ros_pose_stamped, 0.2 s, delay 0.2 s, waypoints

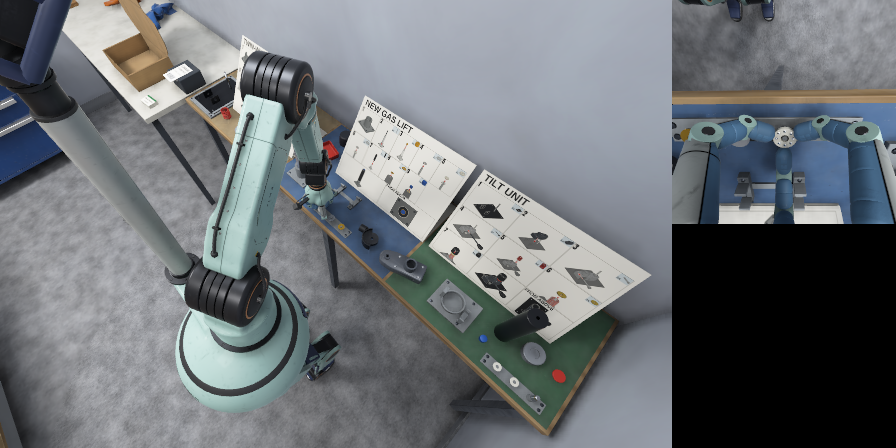R 348 195 16, 0 -1 -100, 50 86 -1, 23, tips 0 -19 132, 17 10 133, -17 10 132. Base. Camera 19 -291 936, 31 39 -87, 73 -68 -4
pose: {position: {x: 0.3477, y: 0.1948, z: 0.0158}, orientation: {x: -0.260, y: -0.965, z: 0.004, w: 0.001}}
gripper: {position: 0.0229}
thumb: {thumb_x: 0.0000, thumb_y: -0.0191, thumb_z: 0.1323}
index: {index_x: 0.0171, index_y: 0.0098, index_z: 0.1326}
middle: {middle_x: -0.0169, middle_y: 0.0097, middle_z: 0.1323}
base: {forward: 0.0000, left: 0.0000, turn_left: 0.000}

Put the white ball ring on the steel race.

pose: {position: {x: 0.3477, y: 0.1949, z: 0.0159}, orientation: {x: -0.261, y: -0.965, z: 0.004, w: 0.001}}
gripper: {position: 0.0173}
thumb: {thumb_x: 0.0000, thumb_y: -0.0166, thumb_z: 0.1324}
index: {index_x: 0.0131, index_y: 0.0075, index_z: 0.1312}
middle: {middle_x: -0.0131, middle_y: 0.0080, middle_z: 0.1309}
base: {forward: 0.0001, left: 0.0003, turn_left: 0.000}
